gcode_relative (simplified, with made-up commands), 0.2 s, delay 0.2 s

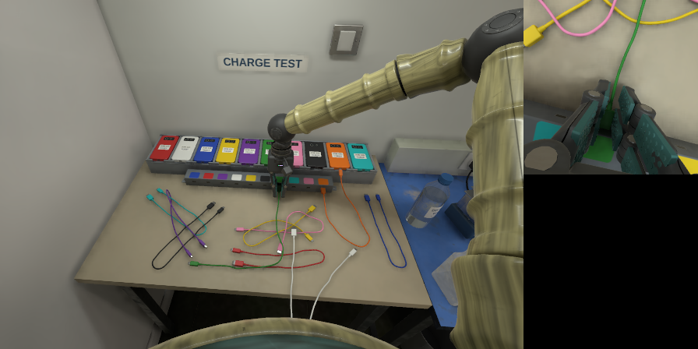R 696 -190 839, -15 3 -99, 27 96 -1, 14. Base. Camera 126 -15 1495, 70 -14 -70, -19 -98 0

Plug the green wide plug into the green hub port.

G91 G1 X-4.1 Y1.6 Z0.5 A0.1 B0.0 C0.3 S26.6
M100 (base) 0.5 0.0 0.0
